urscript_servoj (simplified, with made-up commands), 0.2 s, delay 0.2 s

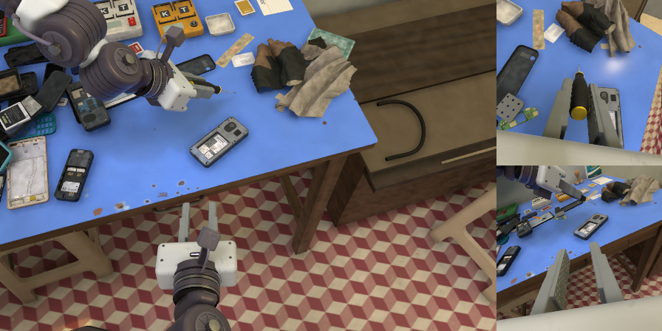R joints 54 16 -97 99 0 -16 -124, 442 225 96, 24 92 -31, 97 -26 0, 30. L joints 84 78 -119 114 -15 -46 -63, 520 471 78, 69 24 -68, 32 -95 -1, 21. Torso joints 698. Camera 413 -76 752, 17 46 -87, 95 -30 2
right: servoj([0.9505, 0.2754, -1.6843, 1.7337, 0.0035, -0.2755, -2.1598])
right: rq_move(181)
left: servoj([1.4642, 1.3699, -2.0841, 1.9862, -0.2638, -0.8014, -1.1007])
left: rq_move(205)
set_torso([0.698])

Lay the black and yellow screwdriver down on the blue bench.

right: rq_move(183)
left: servoj([1.3236, 1.3270, -2.1375, 1.9502, 0.0021, -0.8394, -1.2009])
left: rq_move(207)
